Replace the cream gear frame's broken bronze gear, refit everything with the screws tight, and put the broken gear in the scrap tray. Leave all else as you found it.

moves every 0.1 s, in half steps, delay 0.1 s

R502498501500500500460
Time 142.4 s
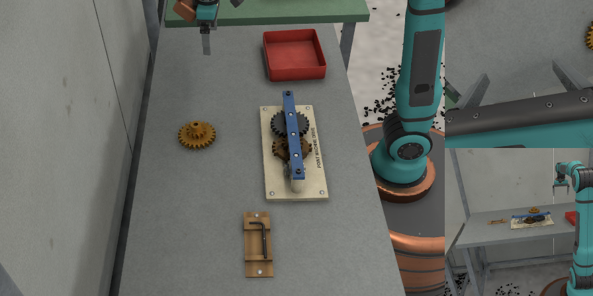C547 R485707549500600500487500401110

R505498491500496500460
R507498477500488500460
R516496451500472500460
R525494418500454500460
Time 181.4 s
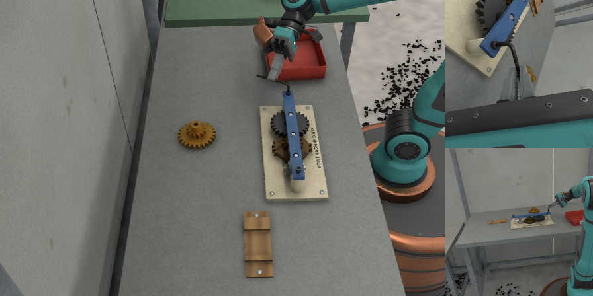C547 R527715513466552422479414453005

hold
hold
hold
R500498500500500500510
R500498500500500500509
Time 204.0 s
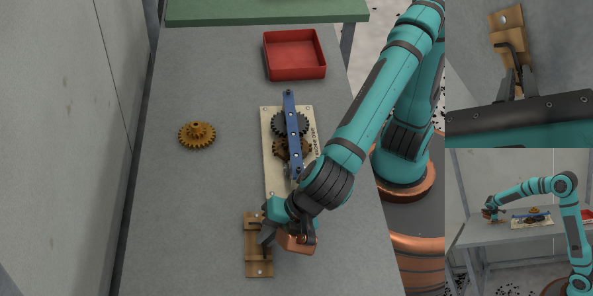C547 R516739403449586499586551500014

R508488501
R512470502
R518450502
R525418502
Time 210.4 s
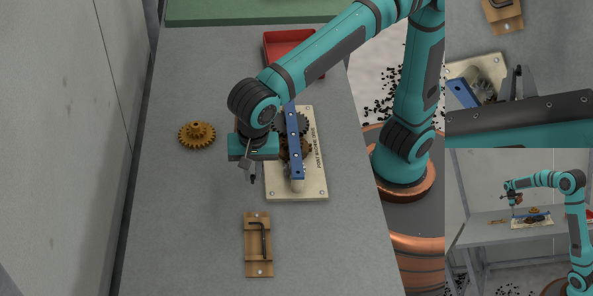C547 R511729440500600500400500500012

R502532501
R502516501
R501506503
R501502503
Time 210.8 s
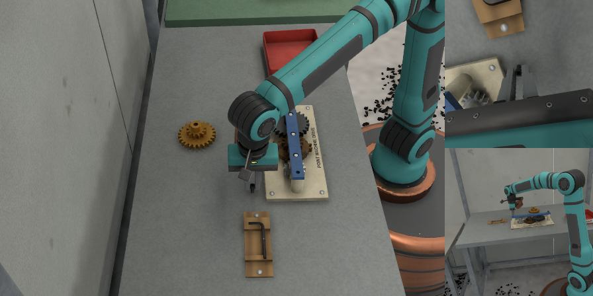C547 R511737440500600500400500500012

hold
hold
hold
R504498501500500500510
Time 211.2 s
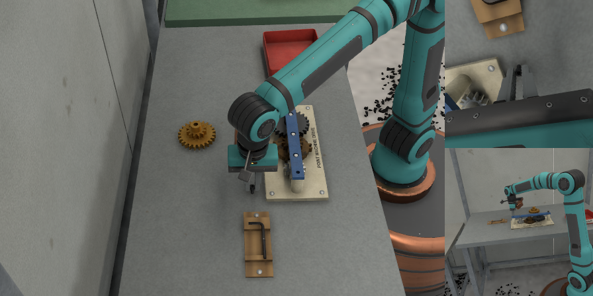C547 R511737440500600500400500500012

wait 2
R502496501
hold
R502492501
R501486503
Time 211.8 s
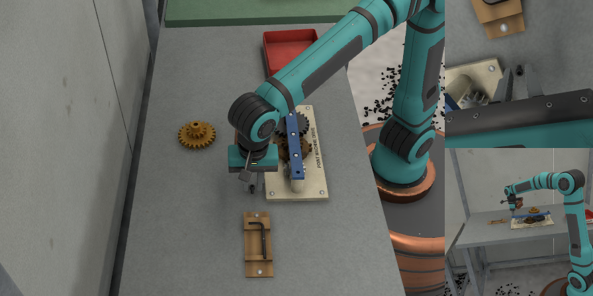C547 R511737440500600500400500500022

R501470503
R501454503
R502432501
R503418503
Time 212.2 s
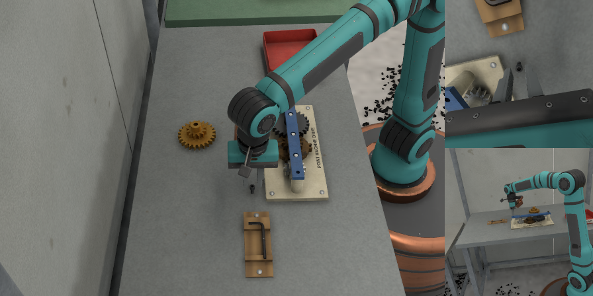C547 R511731440500600500400500500022

R507412511
R511416525
R521434551
R533454580
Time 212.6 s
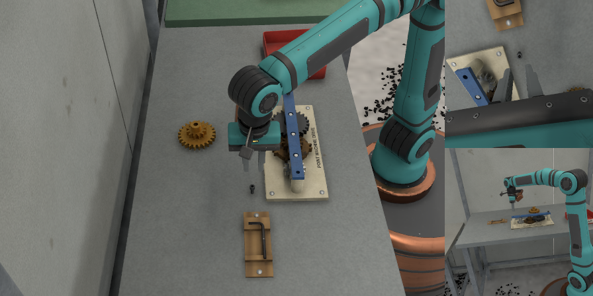C547 R512718443500600500400500500022

R544474609
R551486628
R554494638
R555496642
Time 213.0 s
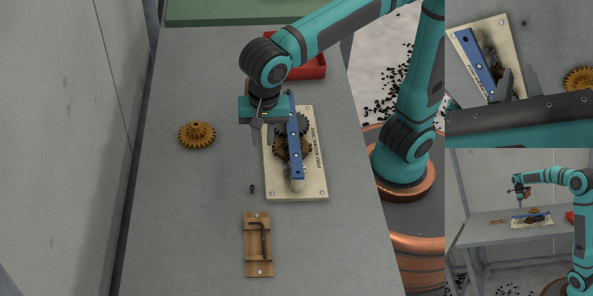C547 R519715459500600499400500500022

R557496643
R557496643
R557498643
R557498641
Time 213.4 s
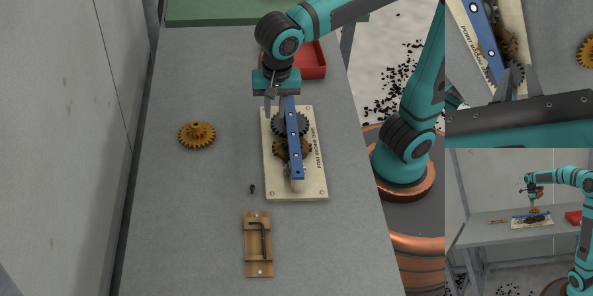C547 R527715482500600499400500500022

R553500633
R548502619
R536504590
R524504561
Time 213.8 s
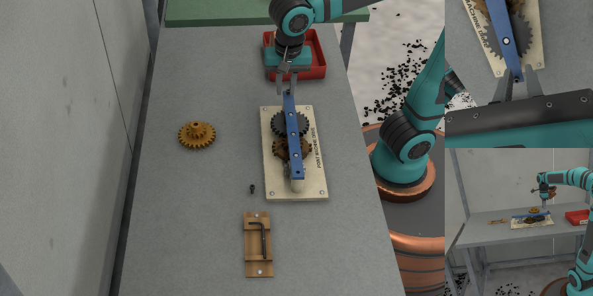C547 R536715503500600499400500500022

R512502533
hold
hold
hold
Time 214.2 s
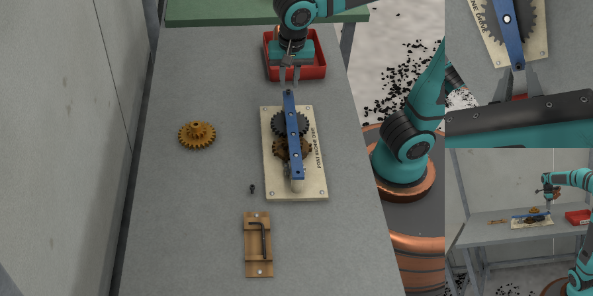C547 R538716509500600500400500500022

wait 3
R503498499
hold
hold
R503502499
R502504501
R502510501
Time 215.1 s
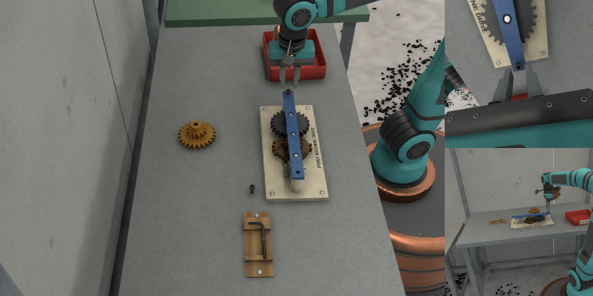C547 R538716509500600500400500500022

R502514501
R503520499
R503520499
R503516499
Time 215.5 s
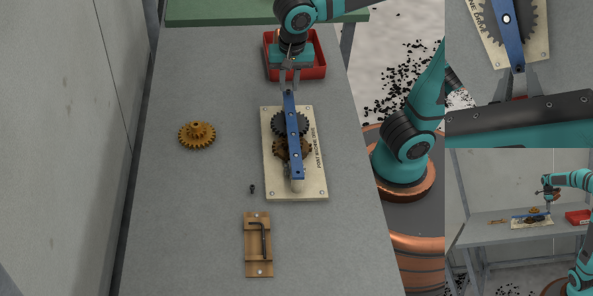C547 R538719509500600500400500500022

R502510501
hold
R502502501
hold
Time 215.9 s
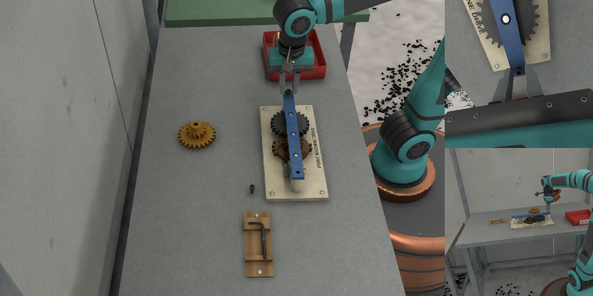C547 R538721509500600500400500500022

hold
hold
R502498501500500500478
hold
hold
